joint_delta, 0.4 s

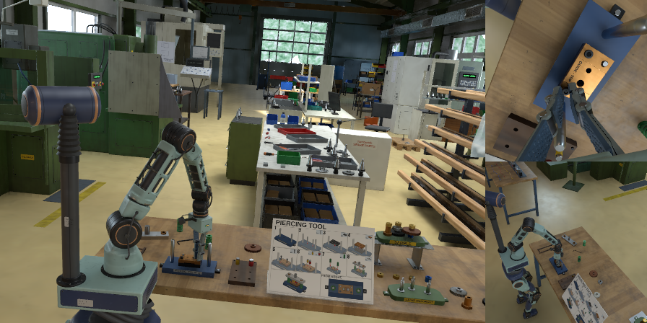R joints 63 26 34 124 -25 35 -145, 360 -218 80, 2 -1 -100, 73 69 1, 12. Torso joints 398. Base. Camera -1326 -420 906, 97 3 -23, 5 -100 8

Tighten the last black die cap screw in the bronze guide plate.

R396477377499601482915496 B500500500
